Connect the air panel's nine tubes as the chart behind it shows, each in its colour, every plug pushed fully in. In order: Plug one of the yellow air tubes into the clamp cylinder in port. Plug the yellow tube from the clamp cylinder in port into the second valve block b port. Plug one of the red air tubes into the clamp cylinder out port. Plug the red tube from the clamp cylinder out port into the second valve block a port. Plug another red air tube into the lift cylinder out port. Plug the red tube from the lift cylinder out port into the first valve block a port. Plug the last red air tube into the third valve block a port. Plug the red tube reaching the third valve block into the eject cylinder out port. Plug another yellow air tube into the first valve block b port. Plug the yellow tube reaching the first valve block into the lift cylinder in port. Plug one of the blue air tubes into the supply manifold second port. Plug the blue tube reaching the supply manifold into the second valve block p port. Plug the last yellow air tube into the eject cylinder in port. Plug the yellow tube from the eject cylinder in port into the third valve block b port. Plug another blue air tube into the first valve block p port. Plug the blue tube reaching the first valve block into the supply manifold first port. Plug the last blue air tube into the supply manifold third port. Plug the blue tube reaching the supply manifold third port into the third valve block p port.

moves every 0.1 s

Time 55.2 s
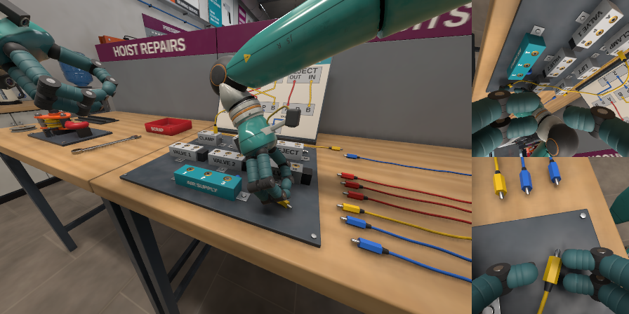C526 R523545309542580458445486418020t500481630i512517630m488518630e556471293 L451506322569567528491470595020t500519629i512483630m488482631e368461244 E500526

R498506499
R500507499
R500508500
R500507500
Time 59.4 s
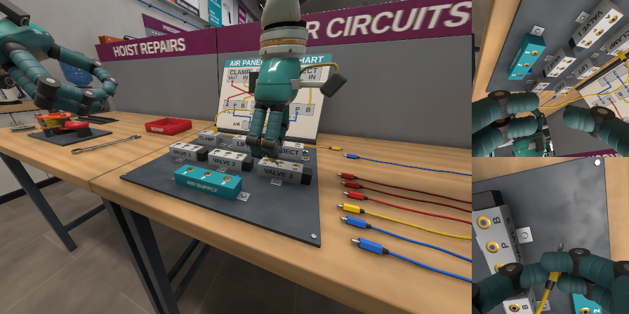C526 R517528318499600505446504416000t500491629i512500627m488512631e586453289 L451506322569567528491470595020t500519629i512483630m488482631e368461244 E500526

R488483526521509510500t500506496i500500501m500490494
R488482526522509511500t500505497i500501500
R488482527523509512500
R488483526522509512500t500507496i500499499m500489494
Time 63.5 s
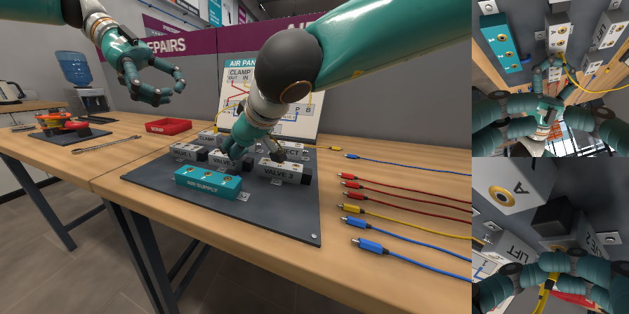C526 R504537343480571568421530446000t500490630i512499627m488512631e585469290 L471506342573567488541470586020t500519629i512483630m488482631e399474280 E500526

R501509496491500497500
R501510497490500497500
R501512496489500497500
R501512496489500497500
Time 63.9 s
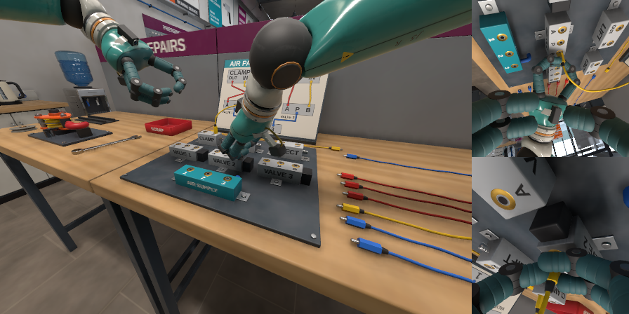C526 R504539343483579558422526442000t500490630i512498627m488512630e583467291 L471506342573567488541470586020t500519629i512483630m488482631e399474281 E500526

R501510496
hold
hold
hold
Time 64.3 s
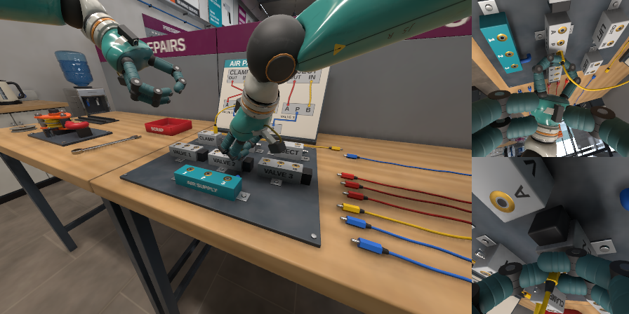C526 R504539343484582555423524441000t500490630i512498627m488512630e582466291 L471506342573567488541470586020t500519629i512483630m488482631e399474281 E500526

R501506497t500511493i500496497m500487493e498498501 Lt500506500i500493500m500494500
R501504498t500503499i500499500m500497499 Lt500514502i500485501m500486501
R501502498t500499500i500501500m500501500 Lt500517507i500478512m500478512
R501501499t500498500i500503500m500502500 Lt500519515i500479516m500479516
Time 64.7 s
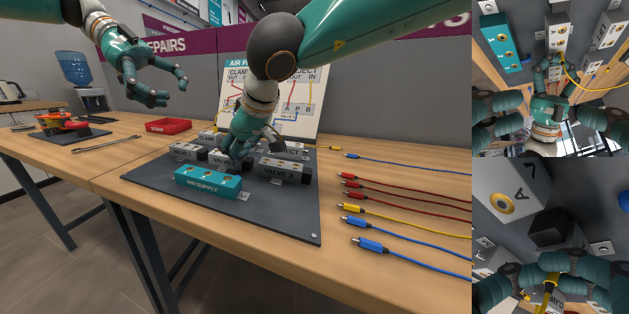C526 R505539342484583554423523441000t500489630i512499628m488513631e582465291 L471506342573567488541470586053t500534635i512465638m488464639e399473281 E500526

R500499501t500496500i500504500m500503500 Lt500514513m500487512
R500496501t500494500i500508500m500505500 L500498500
R500495500t500493500i500515502m500508500 L500492499
R500494499t500495499i500514502m500505500 L501486497500499502500
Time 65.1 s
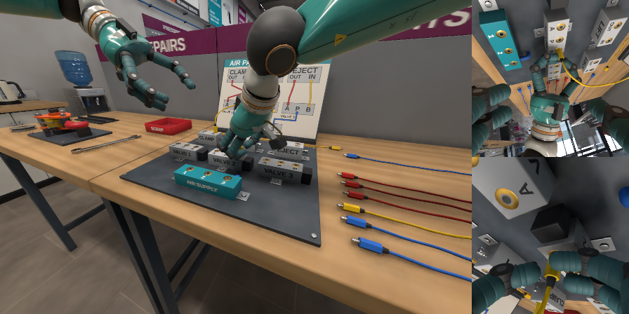C526 R505537343484583554423524441016t500482630i512510628m488520631e582464291 L471503342573567488541470586073t500546646i512455647m488456647e399472280 E500526

R501488497501500500500i500510502m500501500 L503483490500497509500
R502481493m500497500 L504483483500495516500
R503473489 L507488476500493521500
R504466486i500502501e510476494 L509495471499492525500
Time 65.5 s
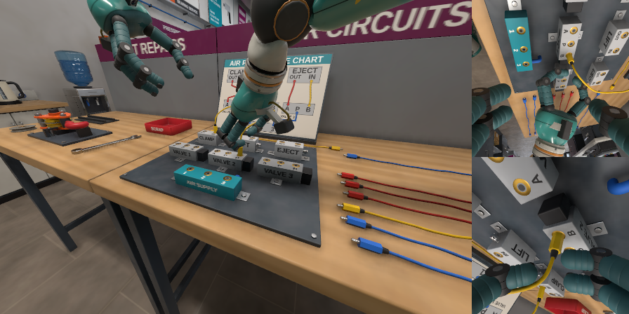C526 R506528339484582555423524441020t500480629i512517630m488518631e584459290 L473498334554584494540480589072t500545645i512455647m488456647e396462279 E500526

R505461485i500501501e511472492 L509498470499492527500
R507457487499498500500e513471491 L509498470499491527500
R515463489498494498500e520475488 L509499470499491527500
R527472493496490495500e527479484 L509499471499492527500
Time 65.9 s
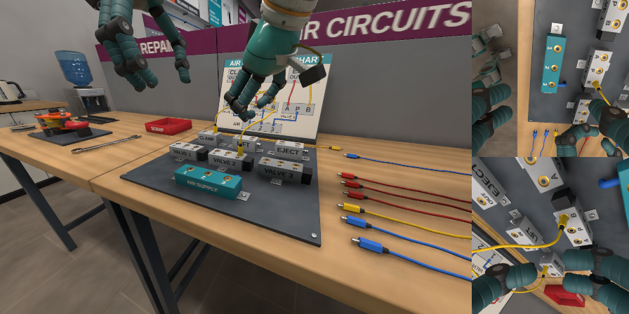C526 R511511334483583552428525436020t500480629i512518631m488518630e591448286 L475497321517599499533496594072t500545645i512455647m488456647e402449281 E500526

R539479497495484492500 L509497474500492524500
R548489499493479490500 L508499478499493520500
R551493500492477489500 L505499486499496513500
R552493500492477489500 L502500494499498507500
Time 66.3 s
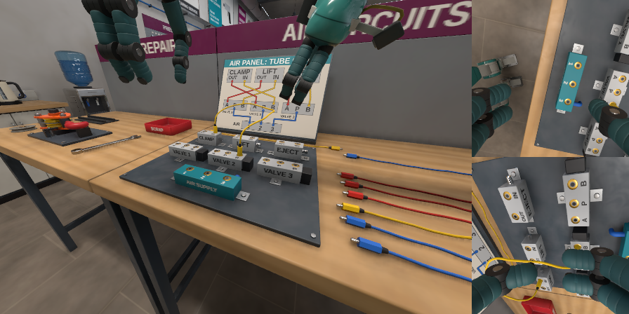C526 R532505333482591538455527415020t500480629i512518631m488518630e606443276 L477496313491600499525503597072t500545645i512455647m488456647e413442284 E500526

R551493500493477489500 L500501498
R551493500493477489500
R552493500493477488500e514496485
R552493500493477488500
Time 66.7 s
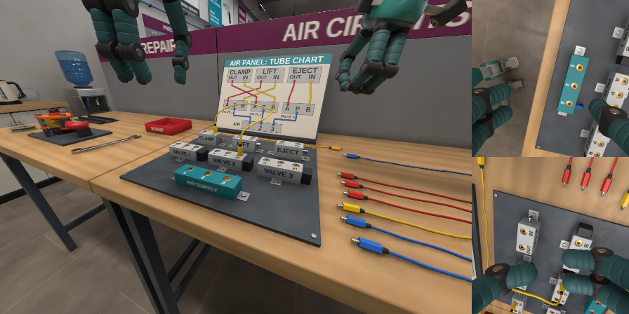C526 R555502333487596523491522403020t500480629i512518631m488518630e616442268 L477496313490599499524504597072t500545645i512455647m488456647e414442285 E500526

R551493500493477489500
R551494500492477489500
R550493500493477489500
R550493500493477488500
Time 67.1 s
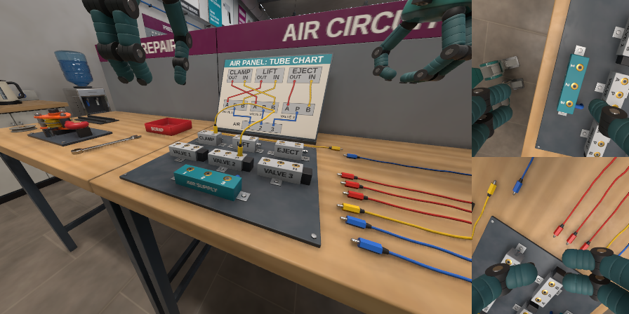C526 R577499333497599510527511404020t500480629i512518631m488518630e619442264 L478496313490599498524504597072t500545645i512455647m488456647e414442284 E500526

R550494500493477488500
R547494500494479489500
R538495500495483492500
R525497500496489494500e499496499
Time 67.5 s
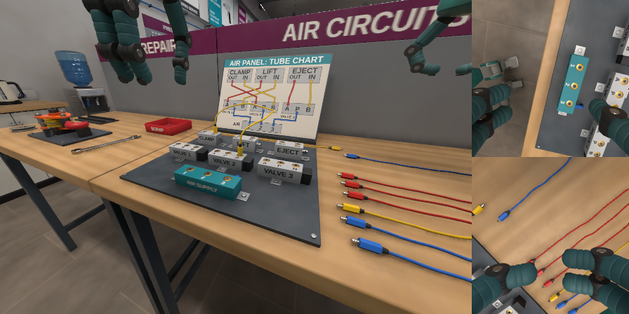C526 R595497333508600503552499415020t500480629i512518631m488518630e620442262 L478496313490599499524504597072t500545645i512455647m488456647e414442285 E500526

R512499500498494496500
R503499500
hold
hold
B500500499
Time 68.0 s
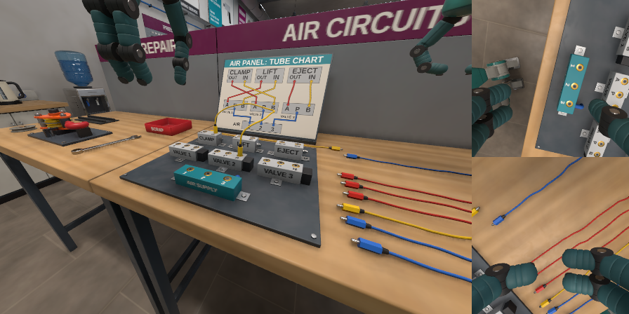C526 R598497333511599502556495417020t500480629i512518631m488518630e620441262 L477496313490599498524504597072t500545645i512455647m488456647e414442284 E500526

B503499493
B508497481
B513495468
B518492455
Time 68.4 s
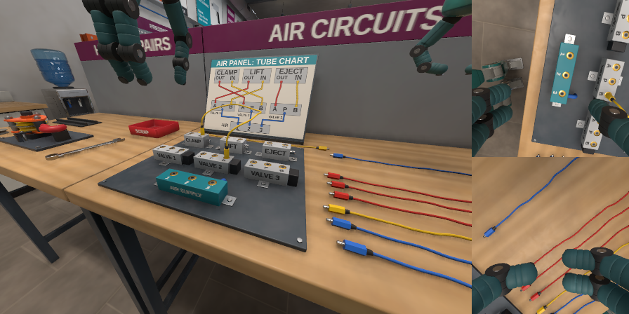C526 R598496333511599502556495417020t500480629i512518631m488518630e620441262 L478496313490600499524504597072t500545645i512455647m488456647e414442285 E500526

B522490445
B526489436
B528488430
B529486426
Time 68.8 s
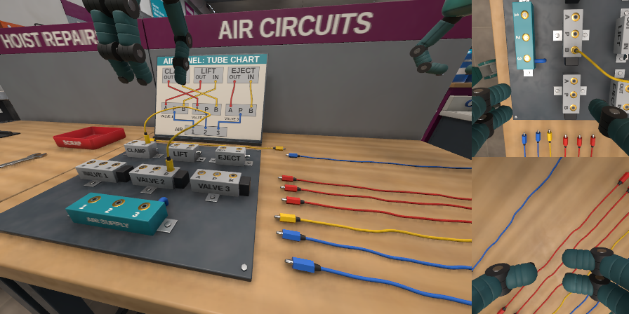C526 R598497333511599502556495417020t500480629i512518631m488518630e618441264 L478496313490600498524504597072t500545645i512455647m488456647e411442280 E500526

B529486426
B528487428
B527488432
B525489438
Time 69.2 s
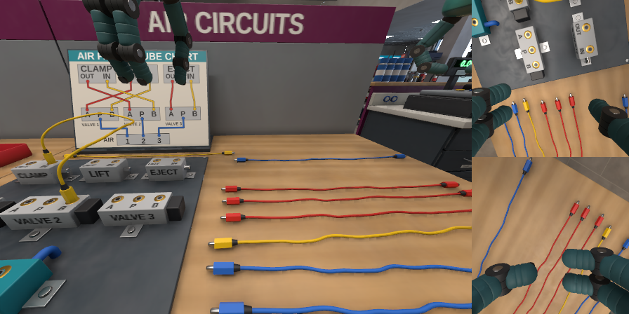C526 R598497333511599502556496417020t500480629i512518631m488518630e618441263 L478496313490599498524504597072t500545645i512455647m488456647e412442281 E500526

B521491446
B516493457
B512495470
B507497484
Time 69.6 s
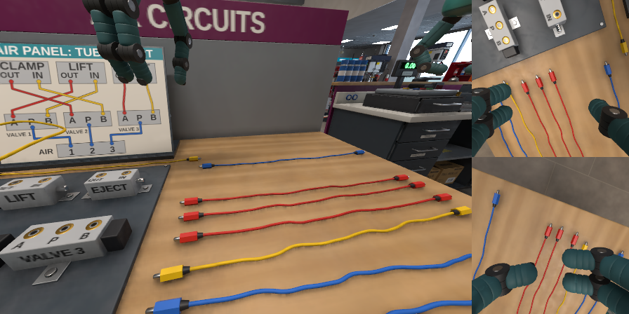C526 R598497333511599502556496417020t500480629i512518631m488518630e620441262 L478496313490599498524504597072t500545645i512455647m488456647e413442283 E500526

hold
hold
hold
hold
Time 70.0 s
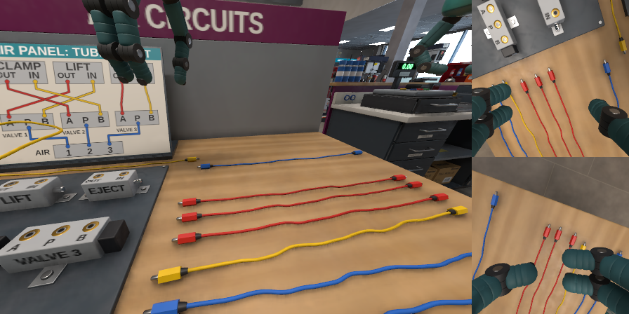C526 R598497333511599502556495417020t500480629i512518631m488518630e620441262 L478496313490599499524504597072t500545645i512455647m488456647e414442285 E500526

hold
R499508501502500498500t500497500i500504500m500504500 L501507501501499503500
R497515501505501495500t500489500i500512500m500512500 L502515502503499507500
R496520502507502493500t500484505i500520508m500520508 L504520502504499509500
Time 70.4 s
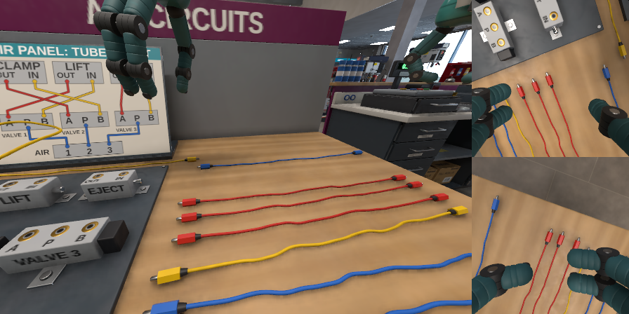C526 R597500333515599505556496417028t500477629i512522631m488522631e621442262 L478500313485599500523503597072t500545645i512455647m488456647e417442286 E500526

R496522503507502492500t500482513i500519515m500519515 L504522502504499509500
R495523503507502492500t500485514 L504523502504498510500
R495524502508501492500t500491510 L503523502504498510500
R496523502508501492500i500504503m500504503 L504523503505499510500
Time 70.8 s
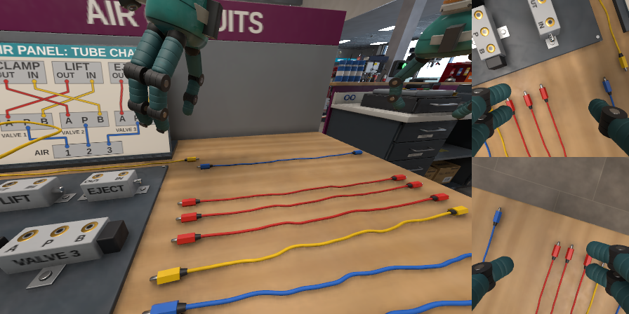C526 R596511334528595517553500415068t500456645i512541646m488541645e621444263 L479510314469595507520500598072t500545645i512455647m488456647e425445289 E500526

R496523502508502493500 L504523503505499510500
R495524503507502493500 L504523503504498510500
R496523503507501492500t500499499 L503523503504498510500
R495523503508501492500t500499500 L503524502504499510500
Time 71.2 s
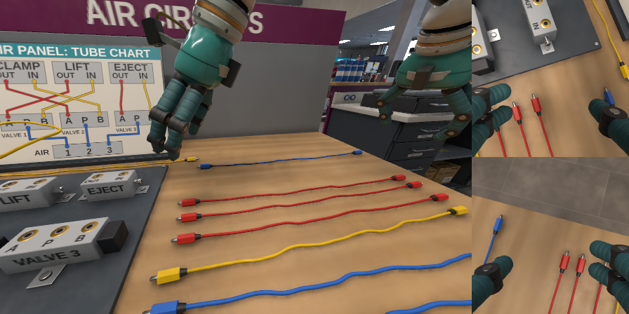C526 R594521336539588527551503414072t500455645i512545647m488544647e620448266 L480520316454588512518497598072t500545645i512455647m488456647e435449292 E500526

R496524502508502492500e492508511 L504524501505499510500e528506503
R496523502508502492500 L504523502505498510500e531502501
R496523502507502492500 L504523503504498510500e529507501
R496525502506501493500 L503524502503499508500e525514501
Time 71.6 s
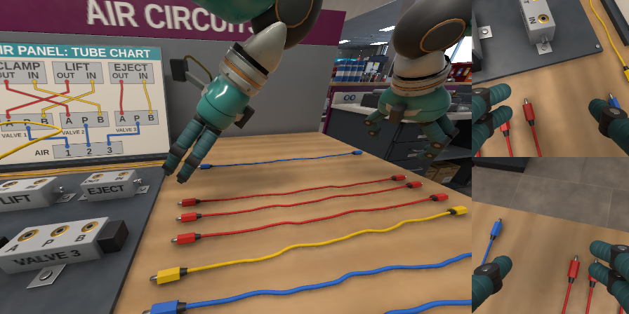C526 R592532337549580535549507413073t500455646i512545647m488544647e615453271 L482531317441579516517493598072t500545645i512455647m488456647e448452293 E500526

R497526502505501494500 L502526501503499507500
R498525501 L501525502
R500526500501500499500 L500527500
R500520501 L500520500
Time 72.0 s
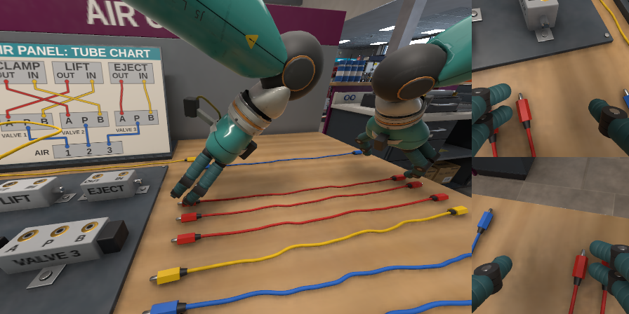C526 R592543337553576537549509413073t500455646i512545647m488544647e612460275 L482542317437576517517492598072t500545645i512455647m488456647e454460293 E500526

R500515501 L500514500
R499508503 L500508504
R498504507 L499505507
R498503510 L498502510
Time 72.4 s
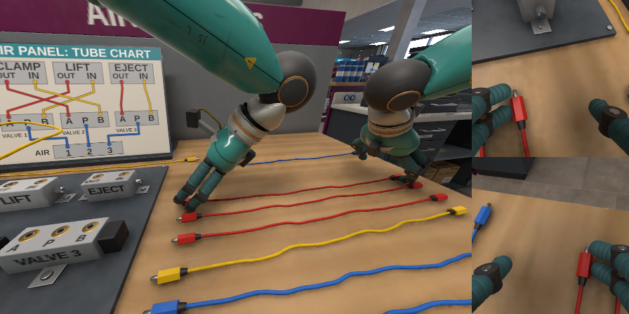C526 R591545339553576537549508413074t500455646i512545647m488547646e611463277 L482545319438576517517491598073t500545645i512455647m488455647e455464293 E500526

R498503511m500497500 L498501511
R498502512 L498501512
R498502512m500494501 L498501511
R498502511m500493501 L499501509
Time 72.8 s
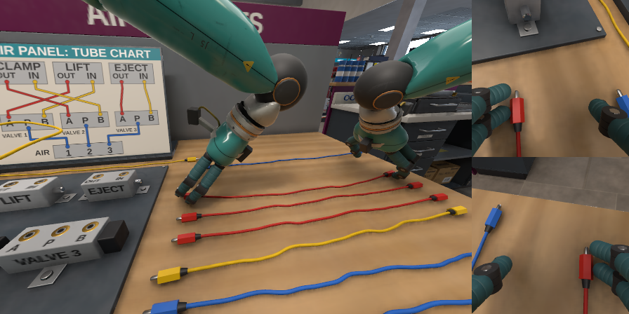C526 R591546344553576537549508413075t500455646i512545647m488548646e608463279 L481545324438576517517492598073t500545645i512455647m488454646e455464293 E500526

R498502510m500492501 L499501506
Rm500491501 Lm500503500
R500502503 Lm500504500
Rm500491501
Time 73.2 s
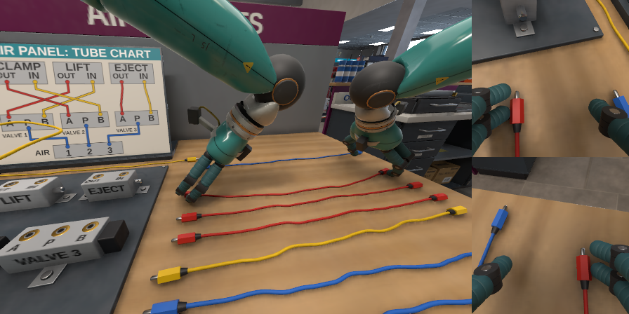C526 R590546346553576537549508413074t500455646i512545647m488546647e607464280 L481545325438576517517492598073t500545645i512455647m488454646e455464293 E500526

Rm500491500 Lm500504500
hold
Lm500505501
hold
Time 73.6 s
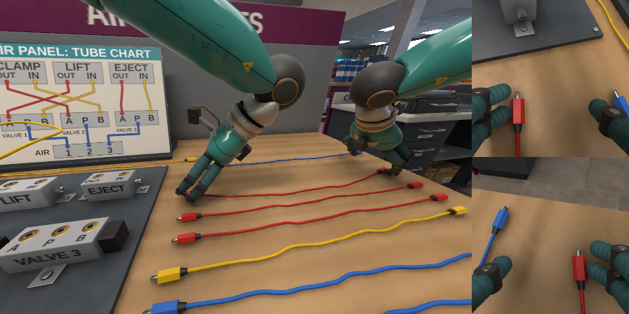C526 R590546346553576537549508413072t500455646i512545647m488542646e607464280 L481545325438576517517492598073t500545645i512455647m488454646e455464293 E500526

Rm500495499 Lt500499499m500506499
R500502500500500500500t500506493i500491489m500491488 Lt500494493i500509489m500511488
R501502500499500500500t500511487i500488485m500490484 L499501500499500500500t500489488i500512485m500512484
R502500499498500500500t500511485i500489486m500492487 L499499498498500500500t500489486i500511486m500509487
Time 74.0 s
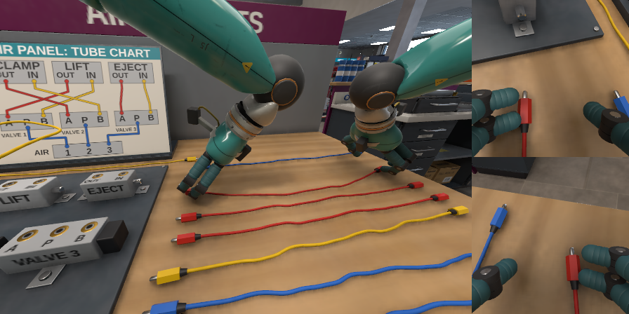C526 R590546345553577536549507413052t500463637i512533635m488531634e607464280 L480545324438577516517493598052t500536637i512467635m488468634e455464293 E500526

R503499498497500500500t500509490i500490493m500492494 L499499497497500499500t500491491i500510493m500509494
R503500497497500500500t500506495i500490497m500491498 L499500496497500499500t500495495i500510497m500510498
R502501497497500499500i500489499m500489500 L498501497496500499500t500497498i500511499m500511499
R502501498496500499500t500504500i500495500m500495500 L499501497496500500500t500496500i500505500m500505500
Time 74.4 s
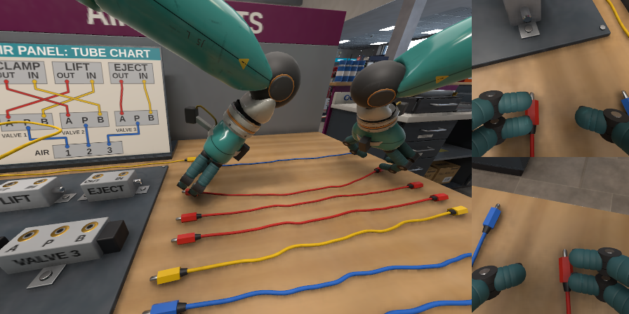C526 R591546344554578533549503413035t500471629i512523631m488522630e607464280 L480545323439578513517497599035t500529629i512477631m488478630e453464293 E500526

R502501498496500499500t500505500i500495500m500496500 L499500497496500500500t500495500i500505500m500505500
R502501497496500500500t500509501m500498500 L499500497497500499500t500492500
R502501497496500500500t500505500i500497500 L498501497497500499500t500495500m500502500
R503501498497500499500t500504500 L498501497496500499500t500496500
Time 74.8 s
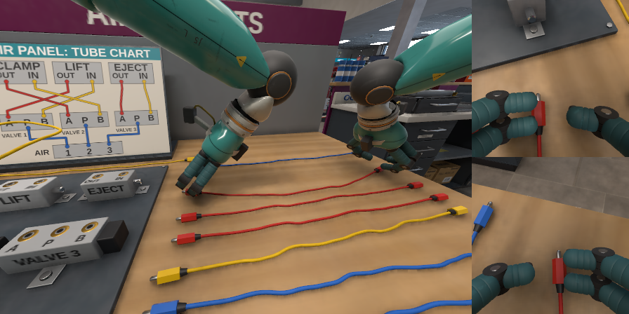C526 R592546343554579528549497413023t500478630i512519631m488519631e607464280 L479545322439579509517502599023t500522629i512481630m488482630e452465293 E500526

R502501498497500499500t500500499i500498499m500498499 L498501497496500500500t500501500
R502501498496500500500t500505498i500495498m500495498 L498500497496500500500t500497499i500504499m500504499
R502501498496500500500t500501499i500498499m500498499 L499501496496500499500t500498500i500501500m500500501
R502501497496500499500t500505498i500497499m500496499 L499501497497500499500t500496499i500503499m500503499
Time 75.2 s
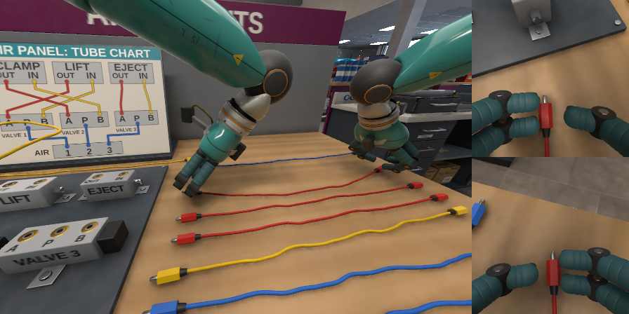C526 R593547342555580524549492413017t500481628i512515629m488515629e606464280 L479545320440580503517509598019t500520629i512483630m488483630e451465293 E500526

R502501497497500499500t500500501i500503501m500503501 L499501497497500499500t500499501i500499501m500498501
R502501498497500499500 L499500497497500500500m500499500
R502501498497500500500 L499500498497500500500
R501501499498500500500t500499501m500501501 L499500499i500499500m500499500
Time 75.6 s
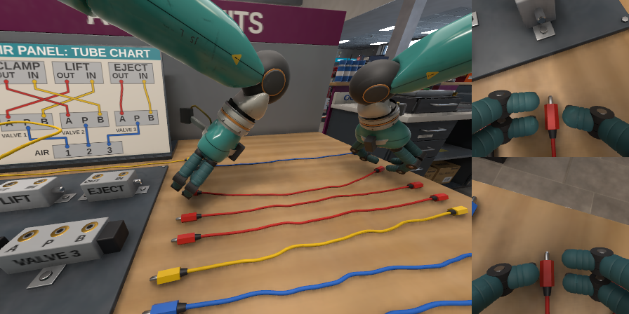C526 R594547341556580520549488414019t500482629i512517630m488518630e606464280 L478545319440580500517512598019t500519630i512483631m488483631e451465293 E500526

L499500499499500500500
hold
hold
R500500500500499500500 L501500500500501500500
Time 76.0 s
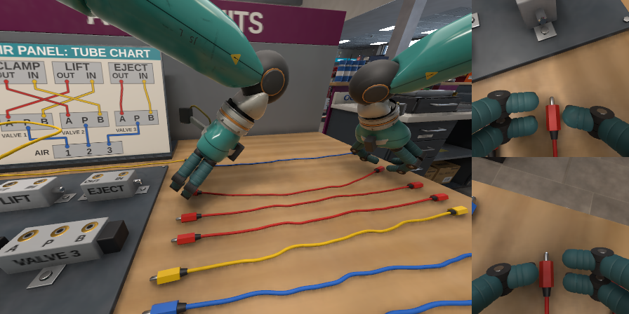C526 R594547341556580520549487414019t500481630i512518630m488518631e606464280 L478545319440580499517513598019t500519630i512482631m488482631e450466293 E500526

R499500500500495500500 L501500501500505500500
R499499500499490500500 L502500501500510499500
R498499500499487500500 L503500500499513499500
R498499500499486499500e507492494 L503500500499514500500
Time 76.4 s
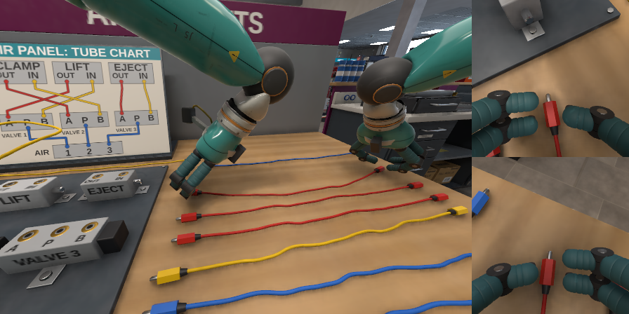C526 R594547341552581528562486423019t500481630i512518630m488518631e608463279 L479545319441581508532514594019t500519630i512482631m488482631e450464294 E500526

R498499500499486499500 L502501500500511500500
R498499501500488500500 L501500500500506500500
R498500500500493500500 L500500500
R500500500
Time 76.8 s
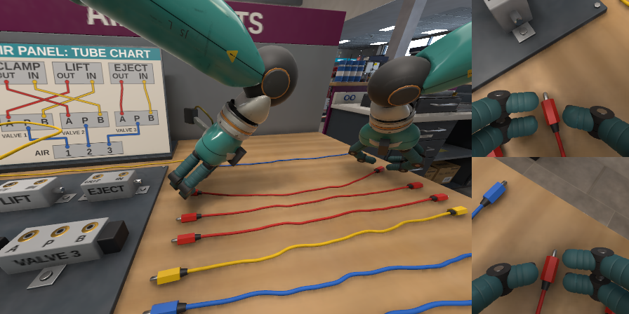C526 R593547341548580535572485433019t500481630i512518630m488518631e610461277 L480546319442581513540514591019t500519630i512482631m488482631e449463293 E500526

hold
hold
R500503500500500501500 L500504500
R500507500500499501500 L500507500
R501509500 L500508500
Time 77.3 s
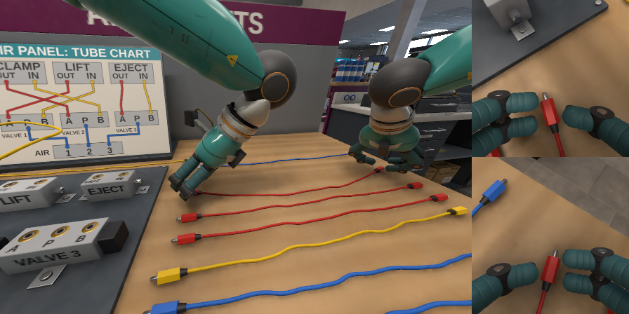C526 R593548342548581535573486433019t500481630i512518630m488518631e611461277 L480547319442581512539514591019t500519630i512482631m488482631e450464293 E500526

R500508500 L500508501
R500508500 L499508500
R500507500 L499507500
R500505500 L500504500
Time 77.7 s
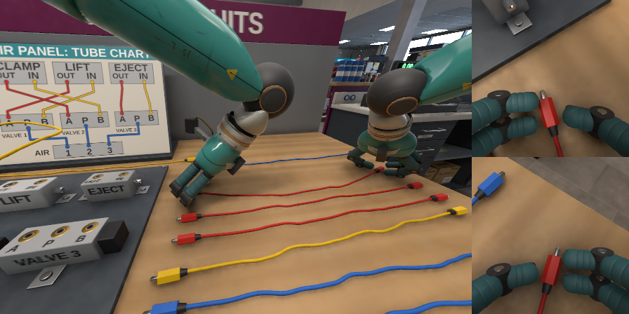C526 R593551342548581535573486433019t500481630i512518630m488518630e610463277 L479550319442581512539514591019t500519630i512482631m488482631e450466293 E500526

hold
hold
R498502499t500505500i500496500m500497501 L502501500t500495500i500504500m500503501
R498501499i500495500 Li500505500m500504501
Rt500505500m500496501 Lt500495500i500505500
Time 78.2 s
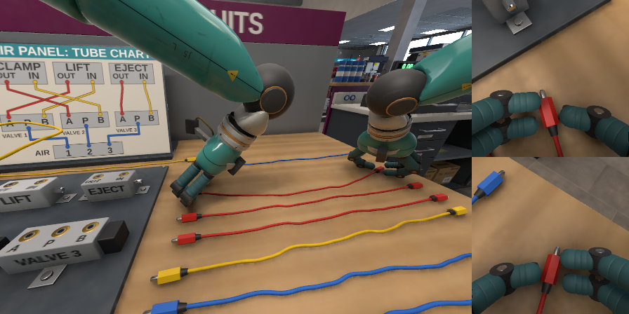C526 R593551342548581535573486433014t500485630i512515630m488517630e610463277 L479550319442581512539515591014t500515630i512485631m488483630e450466294 E500526

Rt500503500i500495500m500496501 L502501500t500496500i500505500m500505501
R498502500t500503500i500495500m500496501 Li500505500
Rt500503500i500495500m500496501 L501502501t500497500i500505500m500505501
Rt500503500i500495500m500495500 Lt500502499i500500499m500505500
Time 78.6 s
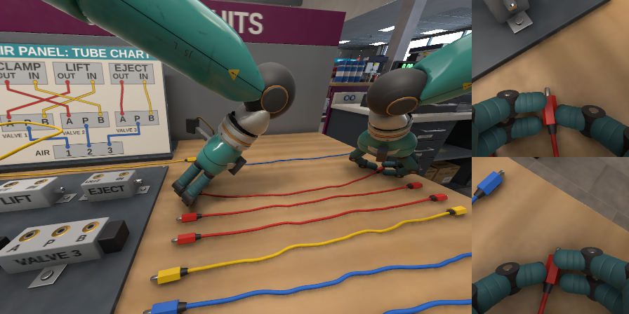C526 R593551341548581535573486433008t500488630i512510630m488515630e610463277 L480550319442581512539514591008t500513630i512489631m488485631e451466294 E500526

Rt500504500i500495500m500495500 Lm500505500
R498502501t500504500i500496500m500495500 L500502501m500505500
R498501501t500504496i500497498m500495498 L500501501m500505500
R499499501t500510491i500493494m500489494 L500499501
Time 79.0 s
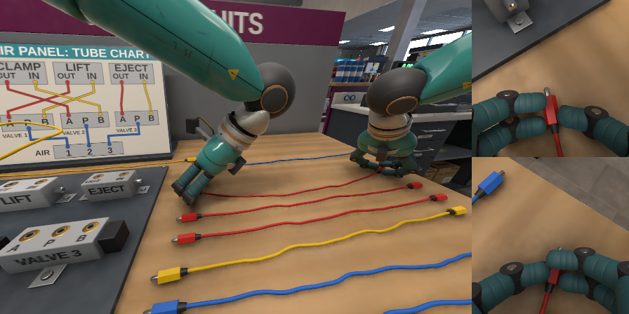C526 R593550341548581535573486433001t500491630i512505630m488514631e610463277 L480550319442581512540514591008t500515629i512489630m488490630e450466294 E500526

R499496501500500501500t500514487i500490492m500485491 L500496501m500502500
R499489500498500503500t500512490i500494496m500486492 L500491501t500493497i500505498m500504498
R499483498495500506500t500510494i500496499m500487494 L501487500500500498500t500488493i500509495m500507495
R497480497491500512500t500506497i500499500m500490495 L502485499498501492500t500491495i500506497m500505496
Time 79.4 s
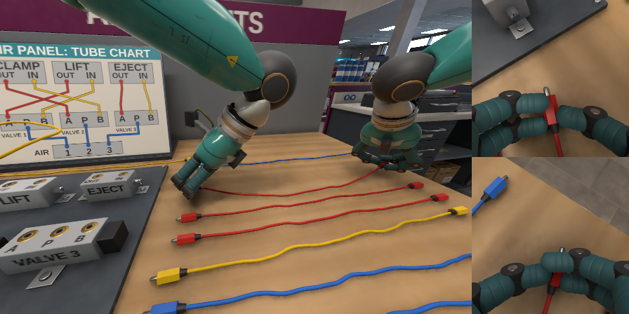C526 R592546341544584532574487434000t500492628i512501627m488514631e612460275 L480546319443581513540514591004t500513629i512493628m488490631e449464293 E500526

R494479497487499517500t500505497 L504485499496501487500t500492495i500502499m500508495
R491477497484499520500t500506496m500490495 L505482500495501482500t500494496i500500501
R488478497484499521500t500505497i500499500 L507481501495501480500t500493496m500510495
R479478499488502520500t500506496i500499499 L506481501495501479500t500492494i500502499m500511493
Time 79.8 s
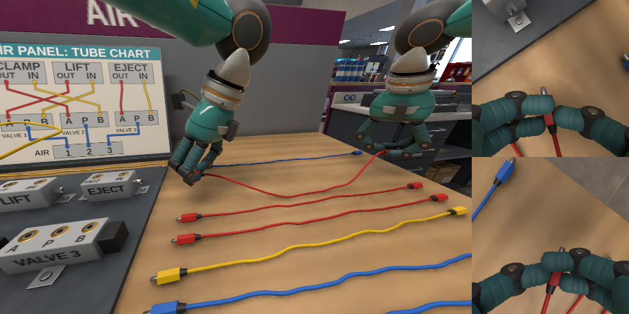C526 R589538339522596515577493436000t500492629i512501627m488514631e615455272 L482540319462592508544510589002t500511629i512495627m488489631e436458293 E500526

R470479501492506518500t500508494i500497498m500488494 L505482502495500479500t500491494m500512493
R461481504497509516500t500510493i500496497m500487493e492495507 L499481509496498481500t500489494i500504499m500514493
R456482505499511514500 L492481516498496483500t500491495i500502500m500513494
R453482505500512513500i500495498m500486493 L486480523501494485500t500494497i500499502m500511495
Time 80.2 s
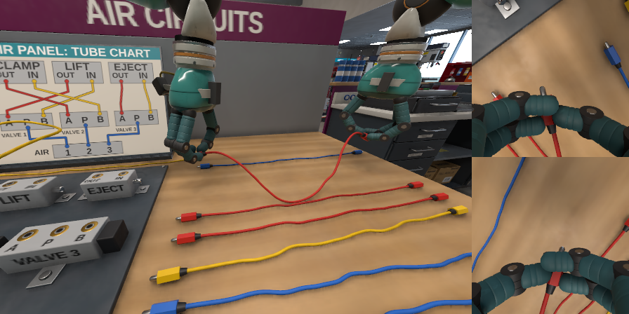C526 R574528340497600505571506429000t500492629i512501627m488514631e612453274 L484532322490600502544502590000t500511629i512498626m488489631e420457290 E500526

R453481505501513513500 L482479528503492486500t500494496
R454482505501513513500 L481479529503491487500m500511494
R454482505500512513500 L480479530503491487500t500492495i500501500m500512493
R454481506500512513500 L480480530503492487500t500490494i500502499m500514492
